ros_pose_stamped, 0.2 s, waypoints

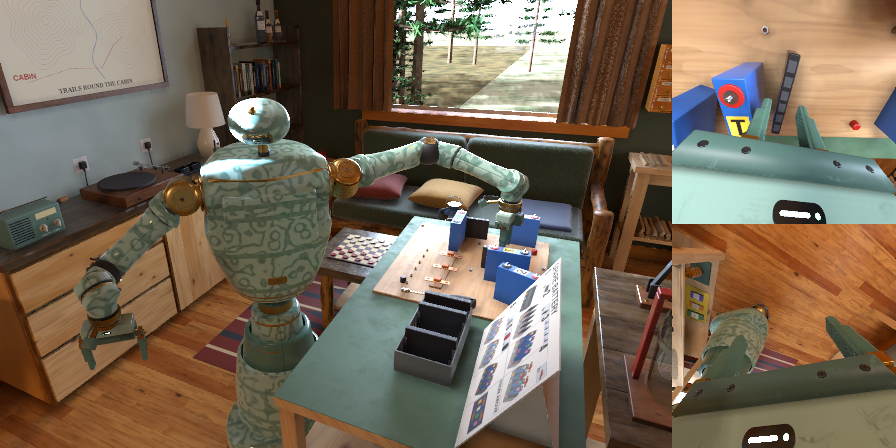R 374 -430 50, -9 0 -100, 0 -100 0, 110. L 226 746 121, 1 0 -100, -61 79 0, 35. Base. Camera 1363 -123 802, -88 23 -41, 26 97 -2
right_pose: {position: {x: 0.3738, y: -0.4297, z: 0.0500}, orientation: {x: 0.999, y: 0.000, z: -0.046, w: 0.002}}
right_gripper: {position: 0.1100}
left_pose: {position: {x: 0.2263, y: 0.7462, z: 0.1214}, orientation: {x: -0.320, y: 0.947, z: -0.001, w: 0.005}}
left_gripper: {position: 0.0350}
base: {forward: 0.0000, left: 0.0000, turn_left: 0.000}

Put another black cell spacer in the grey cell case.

right_pose: {position: {x: 0.3738, y: -0.4298, z: 0.0499}, orientation: {x: 0.999, y: 0.000, z: -0.046, w: 0.002}}
left_pose: {position: {x: 0.2136, y: 0.7341, z: 0.1120}, orientation: {x: -0.320, y: 0.947, z: -0.001, w: 0.005}}
base: {forward: 0.0000, left: 0.0001, turn_left: 0.000}
